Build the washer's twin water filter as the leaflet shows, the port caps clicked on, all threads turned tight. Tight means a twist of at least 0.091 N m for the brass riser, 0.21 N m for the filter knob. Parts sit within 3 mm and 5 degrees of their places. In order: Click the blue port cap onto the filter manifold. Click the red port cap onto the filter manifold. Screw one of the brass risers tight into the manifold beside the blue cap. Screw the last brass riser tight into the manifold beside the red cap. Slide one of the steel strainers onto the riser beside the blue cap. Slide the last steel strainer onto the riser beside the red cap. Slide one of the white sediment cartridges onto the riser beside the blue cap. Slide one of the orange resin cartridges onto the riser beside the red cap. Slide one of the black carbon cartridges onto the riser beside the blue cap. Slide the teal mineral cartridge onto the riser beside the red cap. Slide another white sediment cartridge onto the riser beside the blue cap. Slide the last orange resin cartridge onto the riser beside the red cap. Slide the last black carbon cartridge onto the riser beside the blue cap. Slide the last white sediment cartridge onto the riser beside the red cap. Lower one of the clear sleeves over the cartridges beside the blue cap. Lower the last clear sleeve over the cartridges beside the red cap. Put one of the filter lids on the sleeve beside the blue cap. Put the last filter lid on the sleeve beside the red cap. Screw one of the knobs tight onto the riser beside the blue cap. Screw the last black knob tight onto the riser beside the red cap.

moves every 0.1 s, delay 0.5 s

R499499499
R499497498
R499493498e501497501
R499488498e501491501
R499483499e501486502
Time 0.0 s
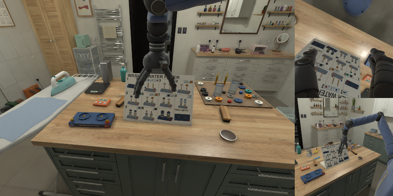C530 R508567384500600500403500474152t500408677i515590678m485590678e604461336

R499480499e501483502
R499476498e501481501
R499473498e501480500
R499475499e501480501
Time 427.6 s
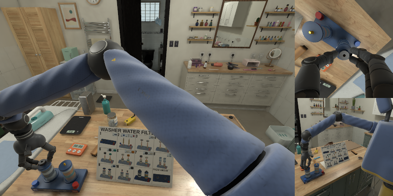C530 R366650350500600500425500433033t500471677i515527678m485528678e468520348

R501498499500460500500e499503500
R500498499501460500500e499505501
R500499499501460500500e499503500
R500499499500460500500e499504500
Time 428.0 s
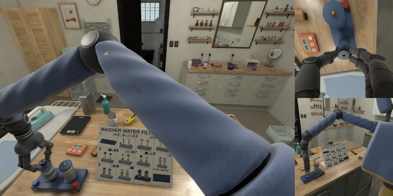C530 R366650350500600500483500401033t500471677i515527678m485528678e466516346

R500499499500460500500e499503500
R501499499500460500500e499503500
R501498499501460500500e500504501
R501498498501460500500e499502500
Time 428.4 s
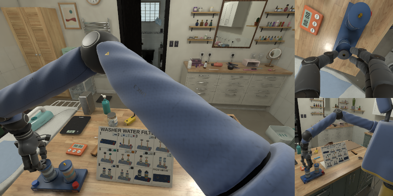C530 R366650350500600500543500410033t500471677i515527678m485528678e466516345

R501499499500460500500e498499498
R500499499500460500500e498500498
R500499498500460500500e500504501
R501498498500460500500e500503501
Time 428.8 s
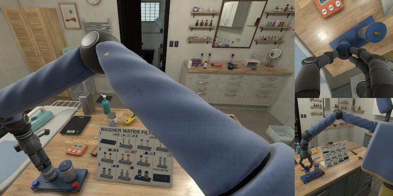C530 R366650350500600500587500451033t500471677i515527678m485528678e466516345

R501499499500460500500e500503501
R501499499500460501500e500502501
R501498499500460501500e500502501
R501498499501460500500e500504501
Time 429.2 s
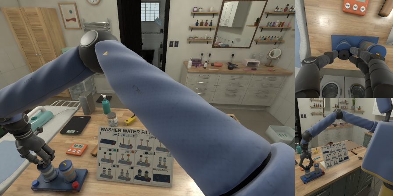C530 R366650350500600500599500511033t500471677i515527678m485528678e466516345

R501498498501460500500e499503500
R501499499500460500500e499504501
R501499499500461500500t500503500i500497500m500497500e498501499
R501499499500464500500t500502500i500499500m500499500
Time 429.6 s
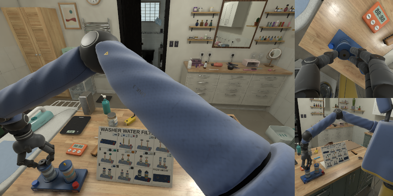C530 R366650349500600500574500567033t500471677i515527678m485528678e466516345

R501499499500470500500t500505498i500496499m500496499e499503500
R501501499500482500500t500501500i500499500m500500501
R502504499t500504499i500497499m500497499
R501502499t500500501i500499501m500499501
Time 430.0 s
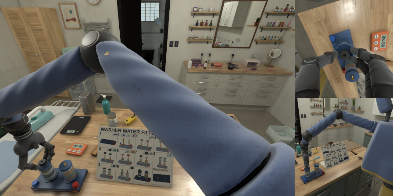C530 R366650349500600500523500597032t500472677i515527678m485527678e466516345

Rt500501500i500499500m500499500
Rt500503499i500498500m500498500
hold
hold
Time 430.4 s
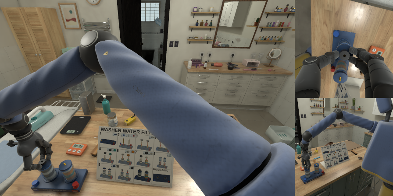C530 R366650349500600500493500600026t500475676i515524677m485524677e466516345

hold
R500502499500499500500
R500501499500497500500t500501500i500501500m500501500
R501500499500496500500t500498501i500503501m500503501
R501499499500495500500i500498501m500502501
R501497499500495500500i500497501
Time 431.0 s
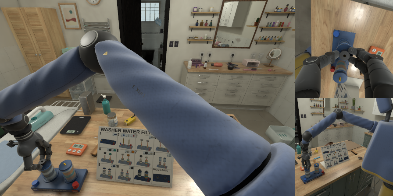C530 R366651349500600500493500600024t500476676i515522677m485523677e466516345

R501496499500496500500i500496501
Ri500495500
R501499498i500499500
Rt500504499i500497499m500497500
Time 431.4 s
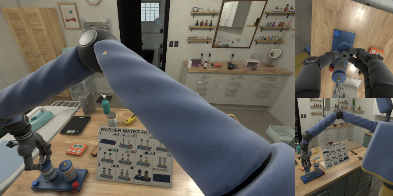C530 R366650349500600500487500599026t500474676i515523678m485523677e465515344

R501499499500502500500t500506498i500496498m500496499
R500499499500512500500t500507498i500495498m500495499
R500499499500525500500t500504499m500498499
R501499499500538500500t500505499i500495498m500497499
R501498500500548500500i500494498m500495498
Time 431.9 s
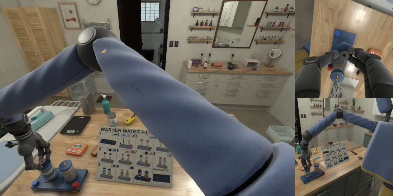C530 R366650349500600500483500599026t500474677i515520679m485524678e466514344

R501499500500552500500t500506498i500493498m500494498
R501499499500552500500t500507498
R501498499500552500500t500509497i500493498m500494499
R501499499500551500500t500510496i500492497m500493498
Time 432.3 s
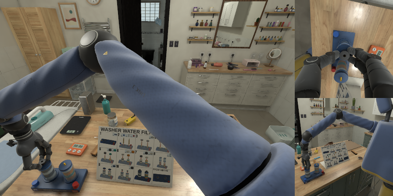C530 R366650349500600500510500599021t500477676i515519678m485522678e467519347

R502499499500550500500
R502499499500550500500m500494498
R501499498500550500500
R501499498500550500500
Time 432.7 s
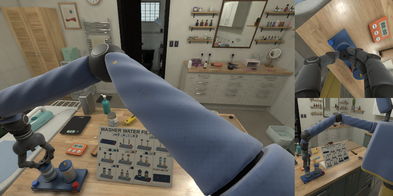C530 R366650349500600500578500563020t500477676i515518678m485521677e469529351

R501499498500549499500
R501499498499548499500
R501499498500548500500
R501498499500548500500
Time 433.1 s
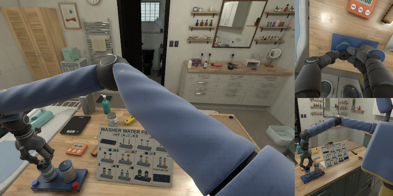C530 R366650350500600500600500491019t500477676i515518678m485520677e471538355

R501499498500548500500
R501499498500546500500
R501499499500545500500
R501499498500546500500
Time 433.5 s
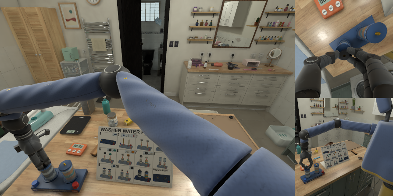C530 R366650350500600500566500425019t500477676i515518677m485520677e472546356

R501499498500546500500
R500499499500546500500e498493498
R500499499500546500500
R501499498499546500500
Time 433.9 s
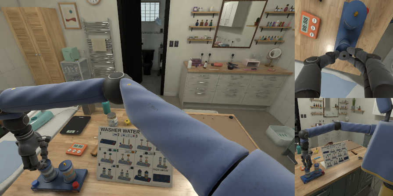C530 R366650350500600500501500400019t500477676i515518677m485520677e473552357

R501499499499546500500
R500499499500545500500
R500499499500546500500
R501498499500546500500
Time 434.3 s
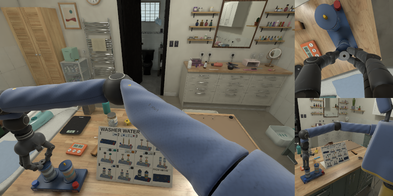C530 R366650350500600501436500423019t500477676i515518678m485520677e472550357

R501499499500545500500e499492499
R500499499500545500500
R501499499500542500500e499492499
R501499499500535500500e496478496
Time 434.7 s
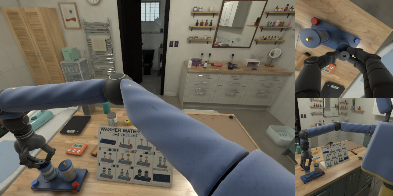C530 R366650349500600500401500483019t500478676i515518678m485521677e473551357

R501498499500524500500e496479496
hold
R501499500500502500500
hold
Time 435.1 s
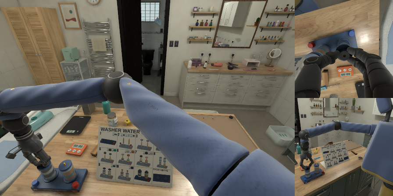C530 R366650349500600500414500550019t500478675i515518677m485521677e472549357

Rt500506498i500495499m500496499
R501498500500499500500t500503499i500498499m500498499e499498499
R501498500500498500500t500501500i500499500m500499500e500493499
R501499499500491500500t500499500i500501500m500502500e499490498
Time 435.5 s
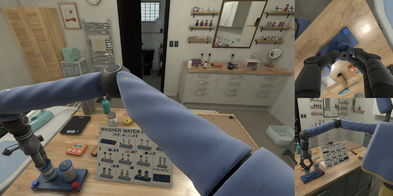C530 R366650349500600500431500573019t500478675i515518677m485521677e472543356

R502498499500481500500t500498500i500503500m500503500
R502498500500469500500t500496500i500504500m500504500
R501498500500457500500m500503500
R501498499500451500500e498481495
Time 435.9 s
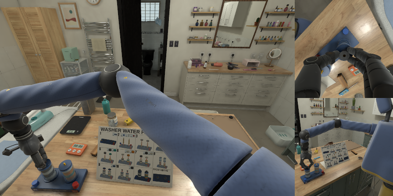C530 R366650349500600500431500572020t500477676i515518678m485521677e472541355

R500497499500450501500t500501499i500501499
R500497499500450500500i500500499
R501498499501450500500t500501500i500504500e494480491
R500498500501449501500t500499501m500501501
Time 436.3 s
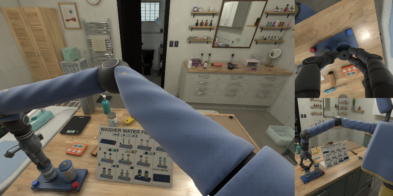C530 R367650349500600500403500525029t500473676i515523678m485525677e471536354

R500498500500449500500t500498501e495480490
R501499500500450500500
R500498499500450500500m500501500e493479487
R500498499500452500500e493485489
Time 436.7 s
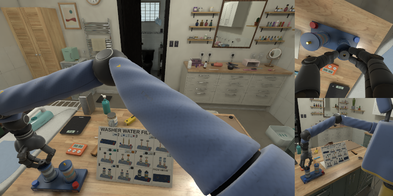C530 R367650349500600500409500459028t500474675i515524677m485525677e469526351

R500498499500456500500e498500498
R500499499500459501500e499504501
R501499500500460501500e500502501
R501498499501460500500e500504501
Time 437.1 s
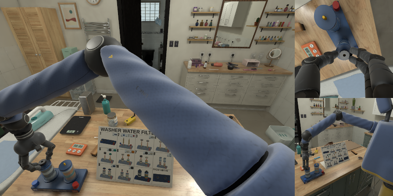C530 R367650350500600500464500407032t500472676i515527678m485527678e467517346

R501499498501460500500e499505501
R500499498500459500500e499505501
R500498499500460500500e499503500
R500499499500460500500e500504501
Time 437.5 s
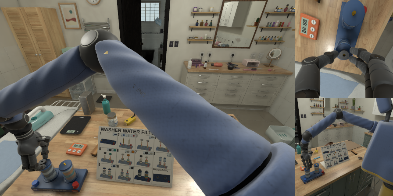C530 R366650350500600500528500404032t500472676i515527678m485527678e466515345

R501498499500459500500e501504502
R501498499501460500500e499502500
R501499499501460500500e498500498
R501499498500460500500e499500499
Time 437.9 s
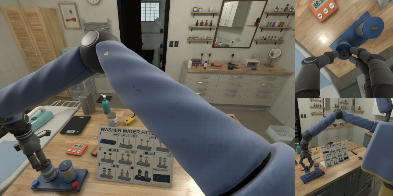C530 R366650350500600500579500438032t500472676i515527678m485527678e466516345

R500499498500460500500e500504501
R500498499500460501500e500503501
R501499499500460500500e501505502
R501498499500460500500e501504502
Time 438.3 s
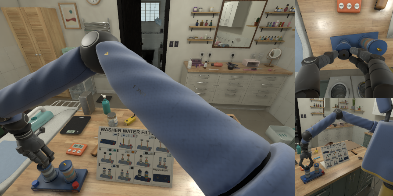C530 R366650350501600500600499504032t500472676i515527678m485527678e466516345

R501499499500460500500e499502500
R502499499501460500500e499500499
R501499498501460500500e499500499
R501498499500462500500t500504500i500496500m500495500
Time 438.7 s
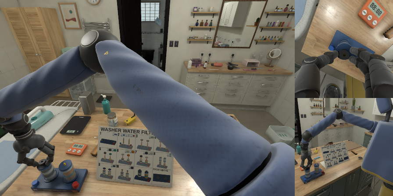C530 R366650350500600500584500555032t500472676i515527678m485527678e466516345

R501498499500467500500e499498498
R501499498500478500500t500504500i500496500m500495500e502508504
R501500499500490500500t500504500i500496500m500495500
R501500500t500504500i500496500m500495500
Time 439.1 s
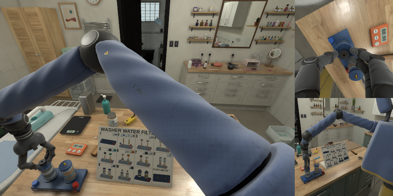C530 R366650349500600500530500595032t500472676i515527678m485527678e466516345

Rt500499500i500496500m500495500
R501499499500507500500t500501500i500501500m500499500
R501499499500519500500t500505498i500498499m500497498
R500499499500532500500t500510497i500495498m500494497
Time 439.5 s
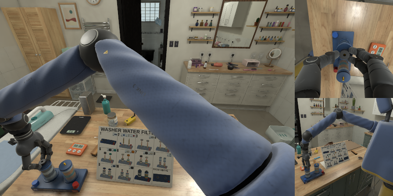C530 R366650349500600500503500600023t500476676i515522678m485522678e466515345

R501499500500544500500t500512495i500491497m500491496
R501499500500548500500t500511496m500491497
R501499500500546500500t500511496i500493498
R501498500500544500500m500493498e502517506
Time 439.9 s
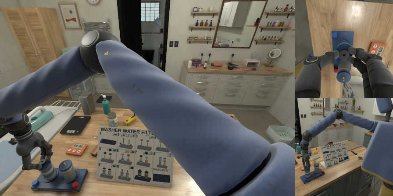C530 R366650349500600500516500599022t500476677i515521678m485520678e467517346

R501498500500546500500
R501499500500549500500
R502499500500550500500e503519506
R502499500500550500500
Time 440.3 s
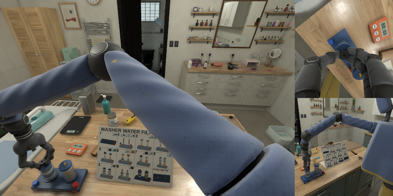C530 R366650349500600500575500566019t500477676i515520677m485518677e469526351

R502499500500550500500
R502499500500550500500
R502499500500550499500
R502499499500550499500
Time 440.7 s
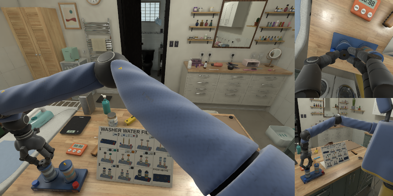C530 R366650350500600500600500499019t500477676i515520677m485518678e471534353

R502499499500550500500
R503499499500548500500
R503499499500547500500
R502499499500547500500e501508501
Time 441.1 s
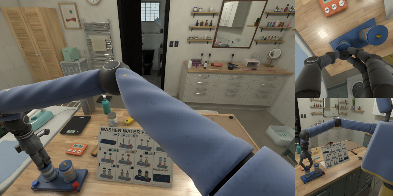C530 R366650350500600500571500430019t500477676i515520677m485518678e472542355

R502499499500546500500e500501500
R502499498500545500500
R502499498499546500500
R502499498499546500500
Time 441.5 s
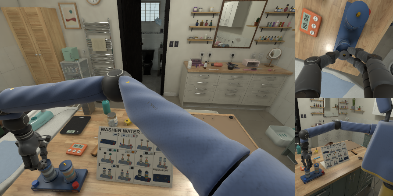C530 R366650350500600500505500400019t500477676i515520677m485519678e473549356

R502499498500545499500e497492498
R501499498500545499500e497490498
R501499498500546500500
R501499498500546500500
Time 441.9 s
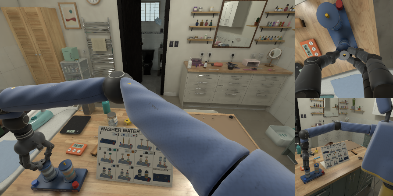C530 R367649350500600500439500421019t500478676i515520678m485519678e473551357

R501499498500546500500
R501499498500545500500
R500499499500545500500
R500499499500546500500
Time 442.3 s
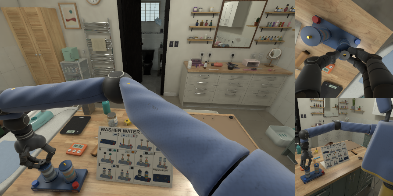C530 R367650350500600500402500479019t500478676i515520678m485519678e473550357

R500499499500542500500e498484498
R500499499500534500500e496473496
R501499499500522500500e496479496
R501499500499509500500
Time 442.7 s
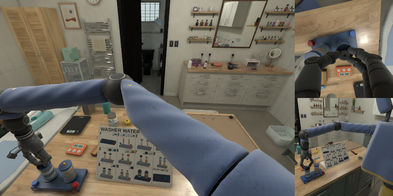C530 R367650349500600500412500547019t500478676i515520678m485519678e473552357

hold
R501499500500500500500
Rt500510497
R501499499500499500500t500505499i500496499m500496499e499498499
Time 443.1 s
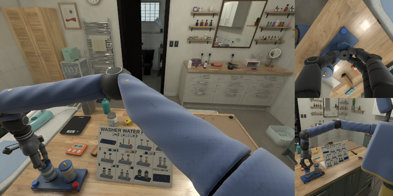C530 R367650349500600501446500584019t500478676i515520678m485519678e472544356

R501499499500497500500t500500499i500501500m500501500e500493499
R501499499500490500500t500499500i500502500m500502500e497484496
R501499500500479500500t500497500i500503500m500503500
R500498500500467501500t500496500i500504500m500504500e499485497
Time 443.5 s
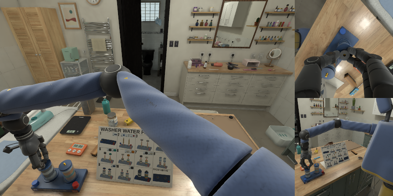C530 R366650349500600500448500585019t500478676i515520678m485519678e472543356

R500498499500457501500t500495500i500505500m500507500
R501498499501454500500t500496500m500507500
R501498499501456500500t500498500m500504500e495483493
R501498499500458500500
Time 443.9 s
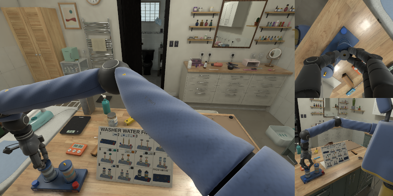C530 R367650349501600500434500575023t500476676i515522678m485521678e471537354

R500497499500455500500e496488494
R500497500500451500500
R500498500500448500500
R500499499500448500500
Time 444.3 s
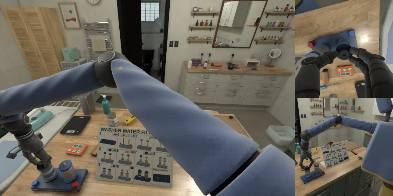C530 R367650350500600500402500518034t500471676i515527678m485527678e470529352

R500498499500453500500e494480488
R501498499500458501500
R501498499500460501500e498496497
R500499499501460500500e499504500
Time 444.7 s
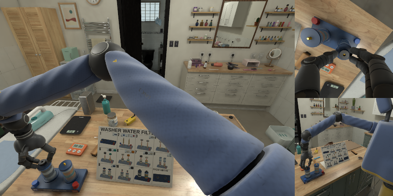C530 R367650350500600500415500447034t500471676i515527678m485527678e468522349

R501499500501460500500e499507502
R500498499500460500500e499502500
R500499499500460500500e499503500
R500498499500460500500e499503500
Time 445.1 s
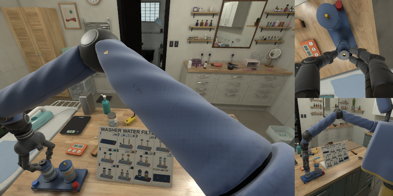C530 R366650350500600500467500406034t500471676i515527678m485527678e466515345

R501498498500460500500e500503501
R500498499501460501500e500502501
R500499499500460501500e499502500
R501499499500460500500e499505501
